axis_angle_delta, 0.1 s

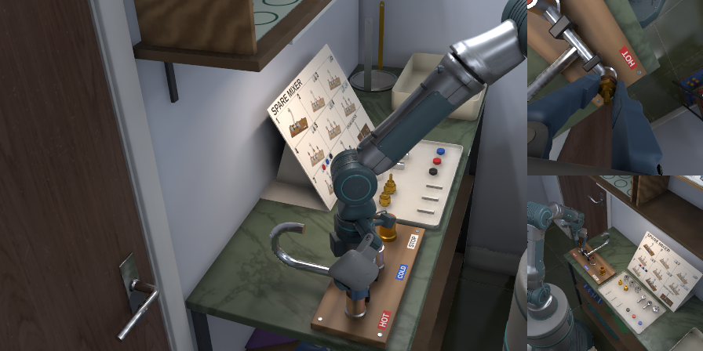R 266 423 89, -8 2 -100, -92 39 8, 25. Base. Camera -363 1015 924, 70 -45 -55, -58 -81 -8

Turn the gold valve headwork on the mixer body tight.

position: 0.5 0.5 0.0; rotation: 0.00 -0.03 -1.00 30.6; gripper: 0.0
base: 0.0 0.0 0.0
